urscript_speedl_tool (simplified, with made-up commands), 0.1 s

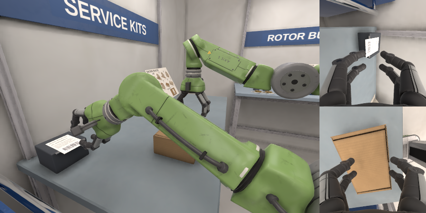R 130 217 575, 1 100 0, 81 -1 -58, 83, tips 18 -50 146, 18 49 147, -18 49 146, -18 -50 147. L -222 198 382, -74 53 41, -46 -85 26, 33, tips 19 25 146, 18 -24 147, -18 -24 147, -18 25 147. Base. Camera 1207, 0 31 95, 100 2 0

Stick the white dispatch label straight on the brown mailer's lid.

right: speedl(in_tool([0.008, 0.000, 0.001, 0.00, 0.00, 0.00]), a=5)
right: rq_move(88)
right: set_thumb([0.000, 0.010, 0.000])
right: set_index([0.000, -0.013, 0.000])
right: set_middle([0.000, -0.013, 0.000])
right: set_ring([0.000, 0.014, 0.002])
left: speedl(in_tool([0.003, -0.098, 0.155, -0.38, 0.00, 0.00]), a=5)
left: rq_move(189)
left: set_thumb([0.000, 0.000, 0.000])
left: set_index([0.000, 0.009, -0.001])
left: set_middle([0.000, 0.014, -0.001])
left: set_ring([0.000, 0.000, 0.000])
set_base([0.000, 0.000, 0.00])
